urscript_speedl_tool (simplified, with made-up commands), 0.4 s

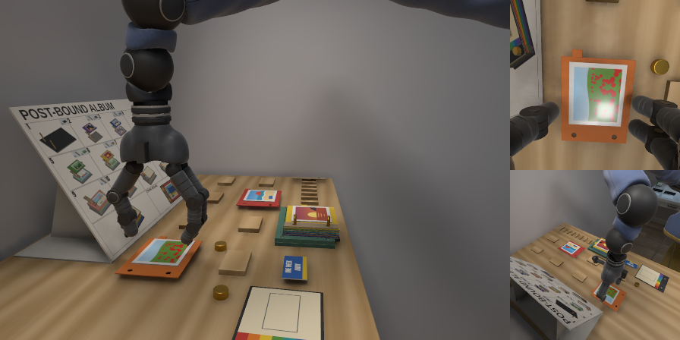R -163 232 555, 0 100 0, 99 0 -14, 83, tips 0 -53 176, 15 52 178, -15 52 179. Base. Camera 295, 0 23 97, 100 1 0

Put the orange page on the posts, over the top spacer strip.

speedl(in_tool([-0.004, 0.006, 0.063, 0.00, 0.00, 0.00]), a=5)
rq_move(116)
set_thumb([0.000, 0.000, 0.000])
set_index([0.000, 0.000, 0.000])
set_middle([0.000, 0.000, 0.000])
set_base([0.000, 0.000, 0.000])
